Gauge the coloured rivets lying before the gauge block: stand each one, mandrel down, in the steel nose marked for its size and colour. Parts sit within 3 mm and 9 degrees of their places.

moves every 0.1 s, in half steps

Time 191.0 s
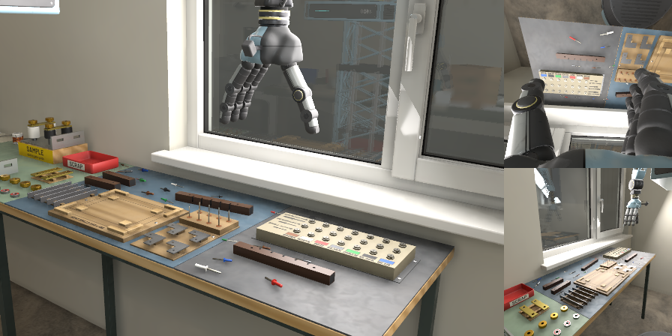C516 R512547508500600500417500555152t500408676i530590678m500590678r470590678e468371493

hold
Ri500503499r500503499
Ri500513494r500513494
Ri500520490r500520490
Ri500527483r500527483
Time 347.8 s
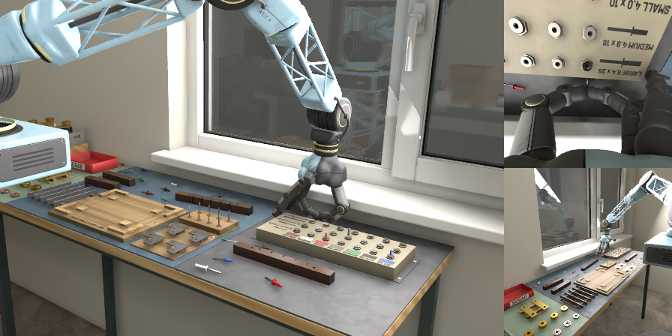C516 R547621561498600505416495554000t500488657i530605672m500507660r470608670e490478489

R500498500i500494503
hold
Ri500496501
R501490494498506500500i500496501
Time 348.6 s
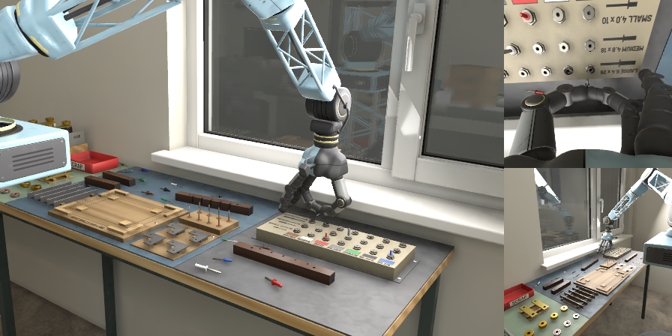C516 R547615556501600505424498565000t500488657i530596676m500507660r470607671e486469487

R503462391502560500500e467444445
R505470383502564500500e467450443
R504478377502564500500
R505486379502564500500
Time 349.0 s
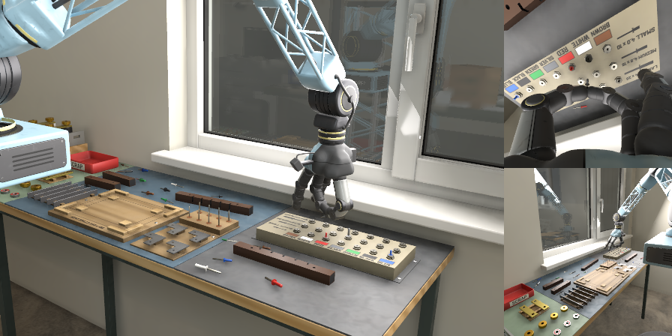C516 R548607531504600505463497593000t500488657i530595676m500507660r470606671e479458476

R503490379504564501500
R503494379504564499500
R503498381504564499500
R505502383504564499500
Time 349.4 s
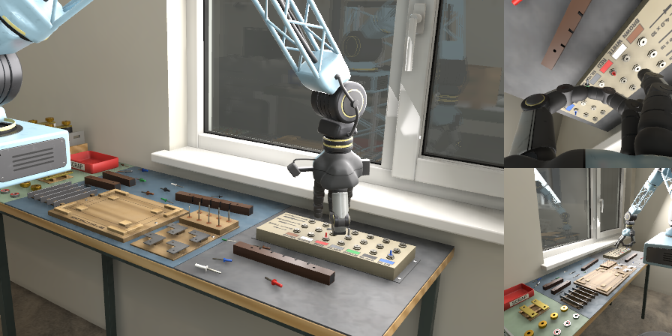C516 R549606507507600506507493600000t500488657i530595676m500507660r470606671e473452467

R505506383504564499500
R504510385504564499500
R504514389505564497500
R503520391505564497500
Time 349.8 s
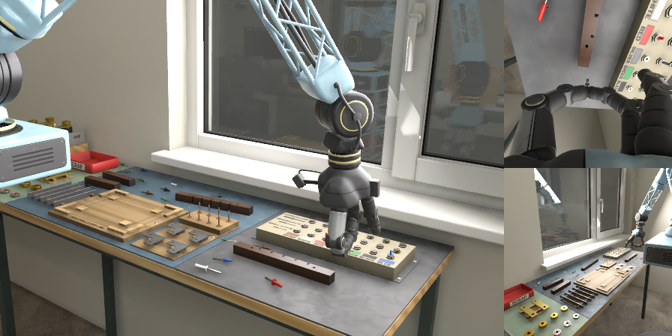C516 R550608483511599506550489586000t500488657i530595676m500507660r470606671e471450461

R503528393505564497500
R503534405505562497500
R504540421505556497500
R502540443504544499500
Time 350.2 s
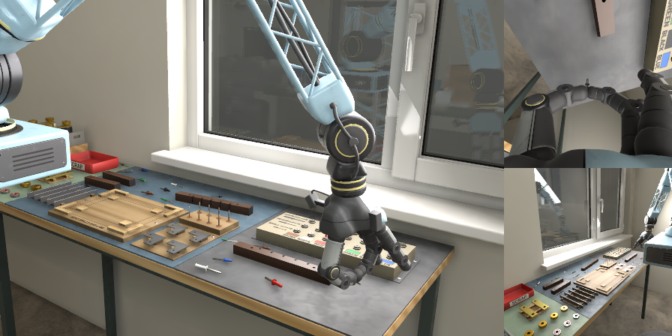C516 R551614464515599504581485556000t500488657i530595676m500507660r470606671e471453456

R500540465504532501500
R499530484502520500500
R499516496
hold
